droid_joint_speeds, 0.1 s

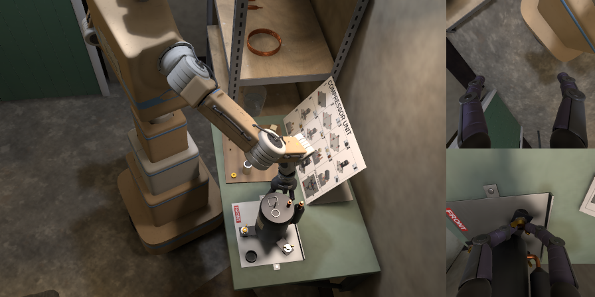R joints 45 63 -82 75 -64 -21 129, 245 -554 846, -14 -21 -97, 87 -49 -2, 12, tips 0 -14 145, 0 15 146. L joints -31 12 -5 66 -4 -30 59, 40 355 642, 7 6 -100, -69 -72 -9, 126, tips 0 74 146, 0 -73 147. Torso joints 660. Base. Camera -283 -980 2181, 29 46 -84, 88 -48 4

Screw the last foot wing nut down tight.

[-0.04, -0.02, 0.13, -0.19, -0.06, 0.17, 0.37, 1.00, 0.000, 0.000, 0.000, 0.000, 0.000, 0.000, 0.00, 0.00, 0.00, 0.00, 0.00, 0.00, 0.00, 0.00, 0.000, 0.000, 0.000, 0.000, 0.000, 0.000, 0.000, 0.000, 0.000, 0.00]
